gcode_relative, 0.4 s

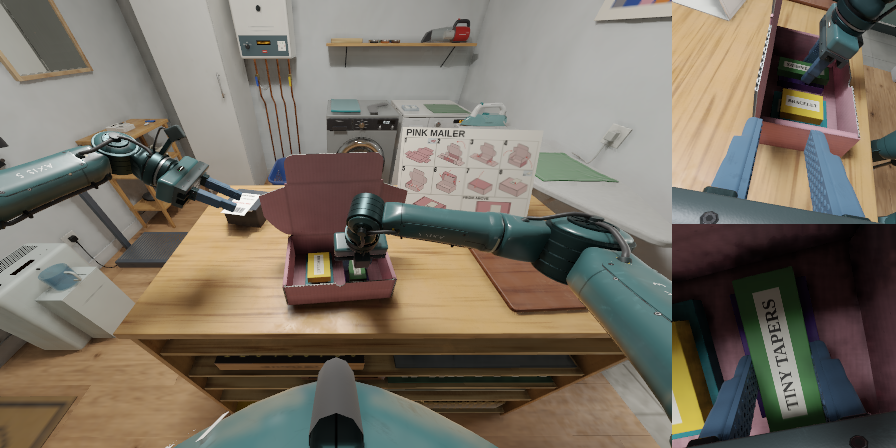R 484 -50 41, 26 1 -96, 7 -100 0, 39. L 524 226 209, 4 -85 -52, -100 -5 0, 34. Base. Head 0 40. Camera 114 0 484, 77 0 -64, 0 -100 0

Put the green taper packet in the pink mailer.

T1 G91 G1 X0.1 Y0.1 Z-1.4 A0.0 B0.0 C0.0 S54.1
T2 G91 G1 X0.0 Y0.0 Z0.0 A0.0 B0.0 C0.0 S49.6
